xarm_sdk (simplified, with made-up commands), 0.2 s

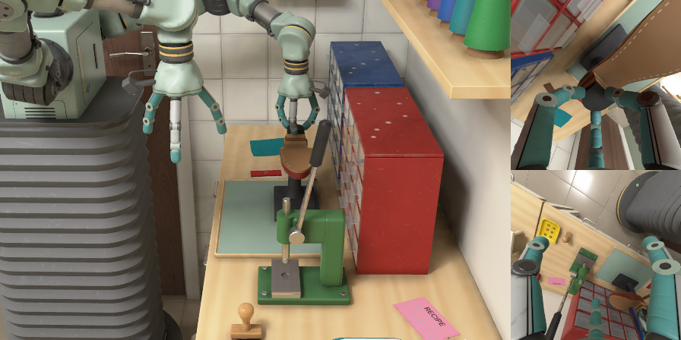R 373 -382 380, 0 0 -100, 0 100 0, 142, tips 0 -82 147, 71 41 147, -71 41 147. L 600 46 215, 1 1 -100, -19 -98 -2, 34, tips 0 23 144, 21 -14 145, -24 -14 145. Base. Camera 544 -1474 868, -3 89 -46, 100 3 -1
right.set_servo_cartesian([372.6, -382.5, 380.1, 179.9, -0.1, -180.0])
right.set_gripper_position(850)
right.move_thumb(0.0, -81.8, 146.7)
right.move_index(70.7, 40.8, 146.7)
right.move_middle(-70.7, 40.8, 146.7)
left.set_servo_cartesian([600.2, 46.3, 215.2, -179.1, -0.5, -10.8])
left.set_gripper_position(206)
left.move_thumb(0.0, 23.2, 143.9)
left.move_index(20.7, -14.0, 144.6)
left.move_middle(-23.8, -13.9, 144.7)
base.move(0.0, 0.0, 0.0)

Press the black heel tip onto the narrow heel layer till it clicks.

right.set_servo_cartesian([372.7, -382.6, 380.1, 179.9, -0.1, -180.0])
left.set_servo_cartesian([600.7, 46.3, 218.4, -179.3, -0.6, -10.9])
left.set_gripper_position(120)
left.move_thumb(0.0, -13.7, 119.0)
left.move_index(-23.2, 13.5, 102.7)
left.move_middle(22.7, 13.6, 102.3)
base.move(0.1, -0.2, 0.0)
